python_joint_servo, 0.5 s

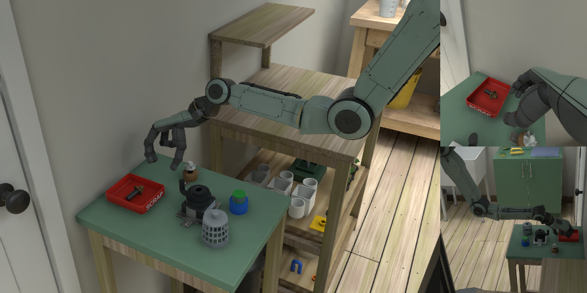R joints 17 16 75 23 -53 -4, 705 -81 91, 13 32 -94, 97 -24 5, 51, tips 19 21 149, 30 91 150, 8 91 150, -13 49 79. Torso joints 826. Camera 328 860 772, 19 -82 -53, -97 -23 1
arm.servo_j([0.294, 0.287, 1.312, 0.395, -0.918, -0.069])
arm.gripper.move(0.051)
arm.move_thumb(0.019, 0.021, 0.149)
arm.move_index(0.030, 0.091, 0.150)
arm.move_middle(0.008, 0.091, 0.150)
arm.move_ring(-0.013, 0.049, 0.079)
torso.move(0.826)

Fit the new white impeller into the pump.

arm.servo_j([0.329, 0.252, 1.425, 0.276, -1.064, -0.336])
arm.move_middle(0.008, 0.090, 0.150)
arm.move_ring(-0.013, 0.048, 0.079)
